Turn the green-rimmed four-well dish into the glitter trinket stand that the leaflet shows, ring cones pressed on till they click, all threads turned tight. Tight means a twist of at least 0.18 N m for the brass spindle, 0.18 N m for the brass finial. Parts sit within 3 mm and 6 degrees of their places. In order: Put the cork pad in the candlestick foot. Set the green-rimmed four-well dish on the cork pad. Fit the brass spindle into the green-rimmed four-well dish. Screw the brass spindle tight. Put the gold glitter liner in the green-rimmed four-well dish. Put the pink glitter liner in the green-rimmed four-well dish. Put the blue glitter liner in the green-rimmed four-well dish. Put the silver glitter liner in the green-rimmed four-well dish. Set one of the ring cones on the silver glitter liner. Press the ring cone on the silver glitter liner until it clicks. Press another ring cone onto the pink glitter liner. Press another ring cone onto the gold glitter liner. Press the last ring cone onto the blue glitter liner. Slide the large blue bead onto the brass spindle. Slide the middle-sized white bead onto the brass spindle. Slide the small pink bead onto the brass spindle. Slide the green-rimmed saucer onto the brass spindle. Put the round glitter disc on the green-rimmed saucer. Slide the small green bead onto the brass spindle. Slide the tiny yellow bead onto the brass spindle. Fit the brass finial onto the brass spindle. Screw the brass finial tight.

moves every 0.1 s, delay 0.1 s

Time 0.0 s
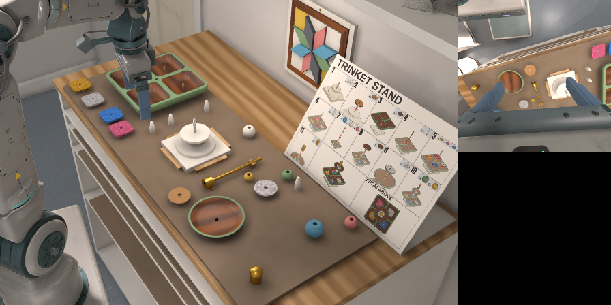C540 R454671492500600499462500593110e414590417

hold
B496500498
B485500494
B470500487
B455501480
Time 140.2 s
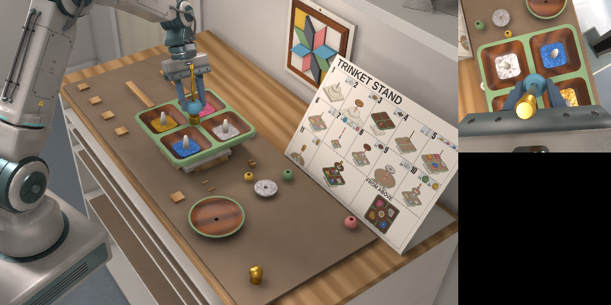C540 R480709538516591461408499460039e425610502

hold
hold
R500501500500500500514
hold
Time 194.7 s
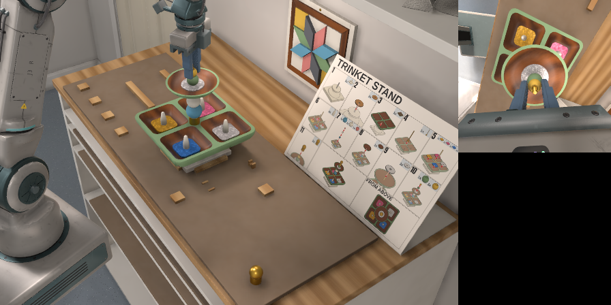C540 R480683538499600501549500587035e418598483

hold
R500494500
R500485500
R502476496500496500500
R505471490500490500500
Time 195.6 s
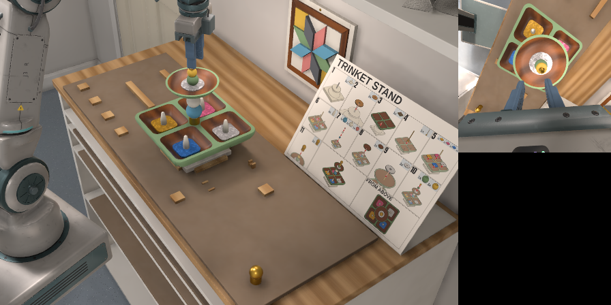C540 R484671531499600501531500595035e416596477

R518510456500479500500
R516517457500479500500
R515522458500479499500
R514525460499479499500
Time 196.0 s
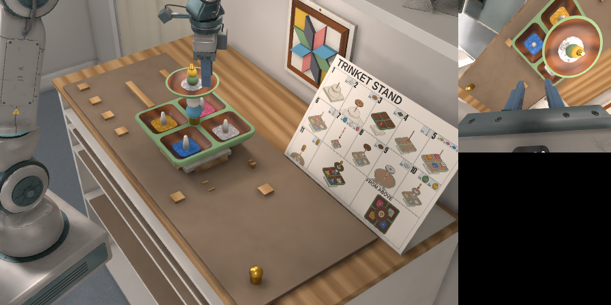C540 R490674514498600501503499600035e417594471

R513526461499479499500
R512528462500479500500
R512529462500479500511
R511530463500479500500
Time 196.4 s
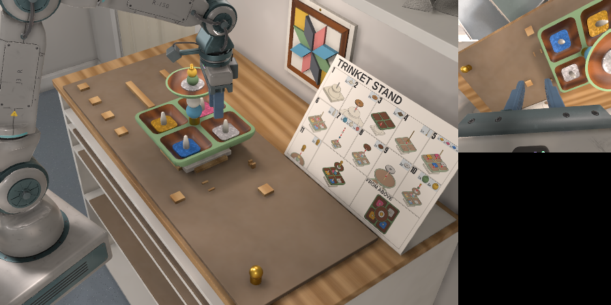C540 R495684498499600500474499597035e419594468

R511530464499478499500
R511531463500478499500
R511530463500479500500
R510530463500479500500
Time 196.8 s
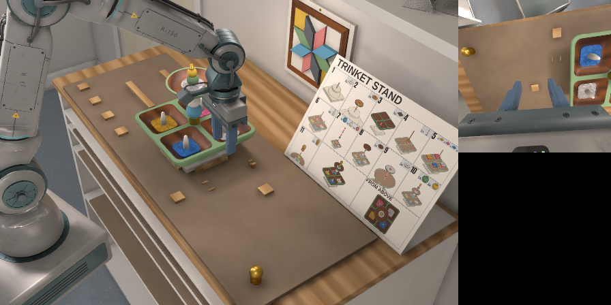C540 R500698481499600500444499583046e426596465

R510530463499479500500
R510530462500479499500
R511529462500479499500
R512528461500479499500
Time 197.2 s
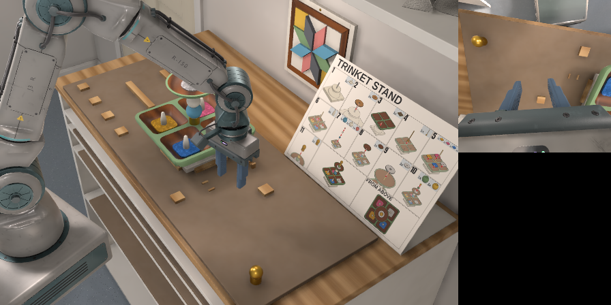C540 R504710466499600500423499564046e435599462

R512526461500479500500
R512525460500479500500
R513523459500479500500
R513522459500479499500
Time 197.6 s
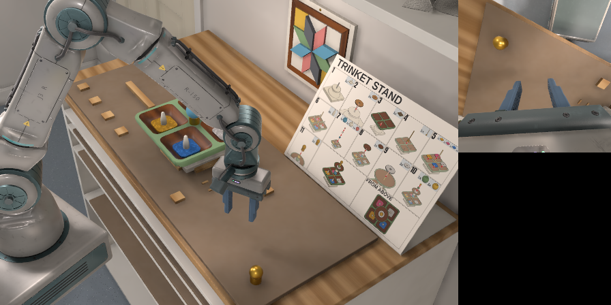C540 R508719452499600500409499542046e442603458

R514520459500479499500
R513518461499480499500
R511514468499484500500
R507511478500489500500
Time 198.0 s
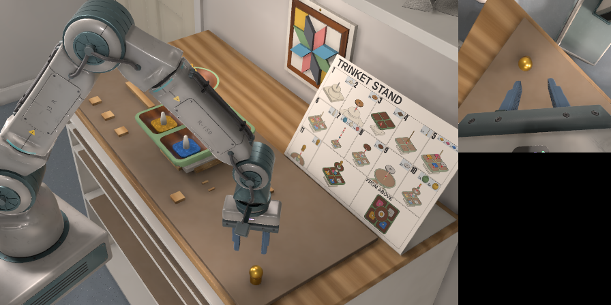C540 R513727436499600500401499515046e450608449

R504507488500493500500
R502504495
hold
hold
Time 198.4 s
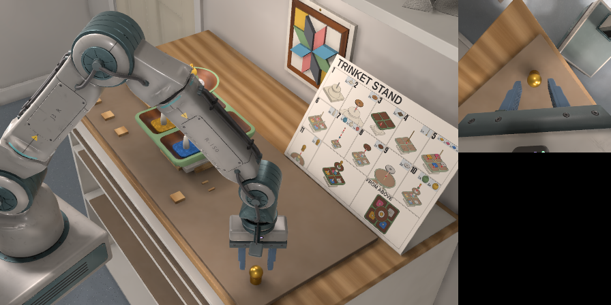C540 R514731430499600500400499503046e454610445

hold
R499509501
R499518501
R499525501
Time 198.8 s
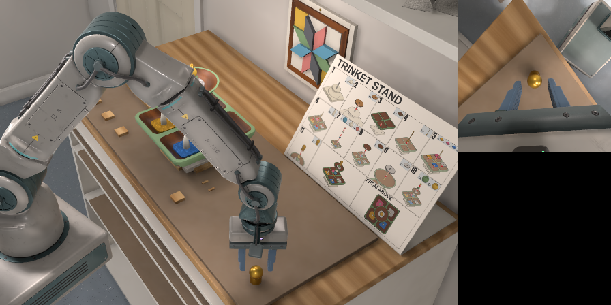C540 R514733430499600500400499503046e454611445

R500523500
R499518500
R500511500
R500505500
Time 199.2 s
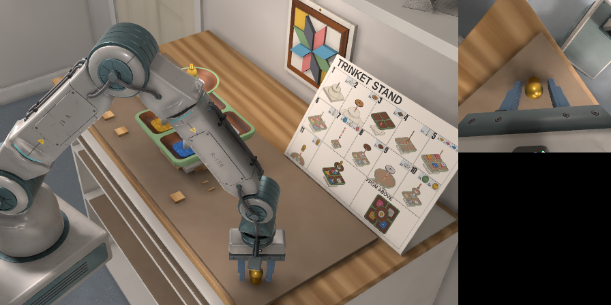C540 R514741430499600500400499503046e459615444

hold
R500500501
R500500501500500500460
R500500500500500500460
R500500500500500500460
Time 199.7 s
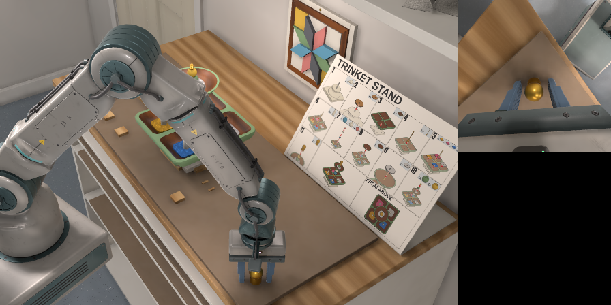C540 R514742430499600500400499503032e460616444

R500500500500500500490
R500496500500499500490
R500488501500498500490
R499479505500494499500
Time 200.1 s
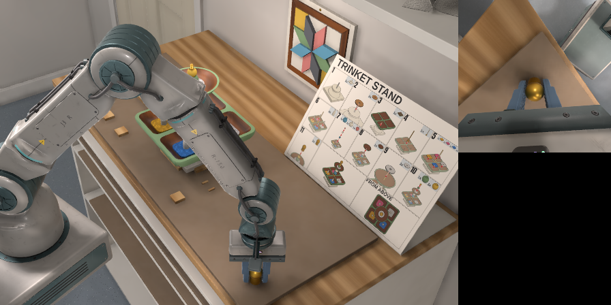C540 R514741430499600500400499502028e460616444

R498474512500489499500
R497471519500484500500
R497470525500481501500
R496470529500479501500
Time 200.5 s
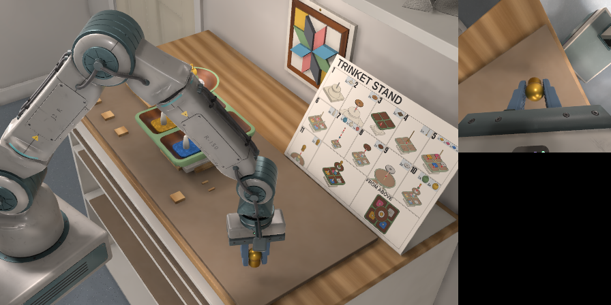C540 R514731435500600500401500486028e454610445

R495472532500479500500
R494473533500479500500
R493474533500479500500
R492475533500479500500
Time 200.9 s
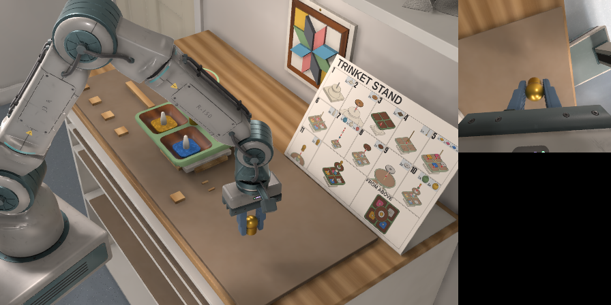C540 R512720448500600499409499458028e446605449

R491476533501480500500
R490476534501480500500
R490476534500479500500
R489477534500479500500
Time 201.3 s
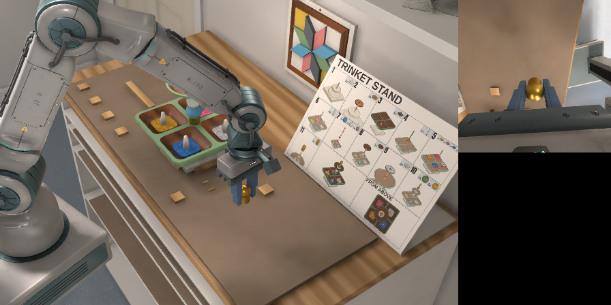C540 R508710462500600500425500434028e439600452

R489477534500479501500
R489477534500479501500
R488478534500479500500
R487479535500480500500
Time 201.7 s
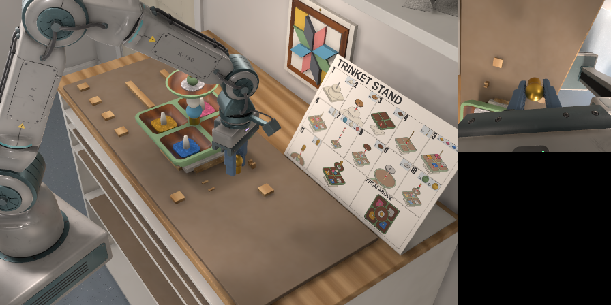C540 R504701475499600499447499415028e433598454

R487479534500480500500
R487479535500479500500
R486479534500479500500
R485480534500479500500
